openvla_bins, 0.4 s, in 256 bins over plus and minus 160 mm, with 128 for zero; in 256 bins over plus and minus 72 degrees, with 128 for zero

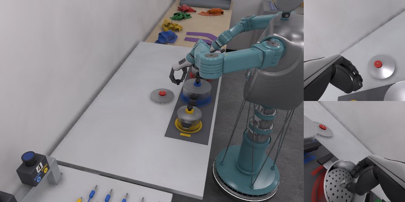R 343 -248 1752, -4 80 60, -96 -20 21, 26, tips 15 26 124, 21 67 125, 4 67 125. L 145 -116 1446, 0 80 60, 100 -5 6, 21, tips 15 -28 124, 22 -64 125, 4 -64 126. Base. Camera 1796, 0 -80 -60

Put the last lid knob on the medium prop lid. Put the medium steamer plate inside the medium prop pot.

154 84 139 128 131 129 69 128 128 128 128 128 128 128 128 128 106 134 157 128 111 116 17 128 128 128 128 128 128 128 128 128 128 128 128
